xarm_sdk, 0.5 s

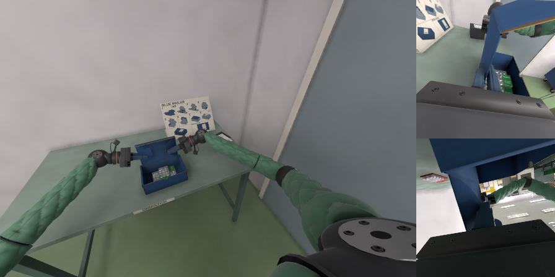R 790 -56 995, -2 96 -26, -100 -3 0, 0. L 810 75 992, 2 -97 -26, -100 -2 0, 8. Base. Camera 148 -32 1527, 75 -31 -59, -38 -93 0
right.set_servo_cartesian([790.3, -56.4, 995.3, -179.3, 74.8, -87.9])
right.set_gripper_position(0)
left.set_servo_cartesian([809.7, 74.9, 992.3, 179.4, -75.0, -88.2])
left.set_gripper_position(61)
base.move(0.0, 0.0, 0.0)

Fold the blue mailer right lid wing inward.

right.set_servo_cartesian([746.2, -135.8, 993.6, -179.9, 74.5, -88.7])
right.set_gripper_position(309)
left.set_servo_cartesian([807.7, 74.7, 992.9, 179.8, -74.9, -88.5])
left.set_gripper_position(400)
base.move(0.1, 0.1, 0.1)
